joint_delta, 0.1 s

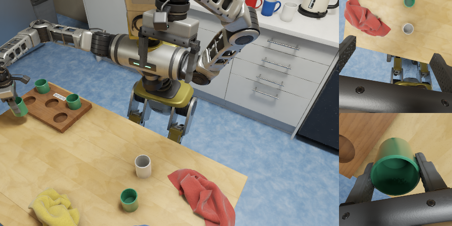R joints 120 88 -116 100 -88 94 -122, 366 -478 907, 0 0 -100, 71 70 0, 57. L joints 161 27 -119 61 -45 115 -153, 383 220 1322, 21 -2 -98, -9 -100 0, 110. Torso joints 337. Base. Camera 832 422 1691, -64 -27 -72, -40 92 1

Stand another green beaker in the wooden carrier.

R504576522526470532502495 L500500500501500500500500 B500500500
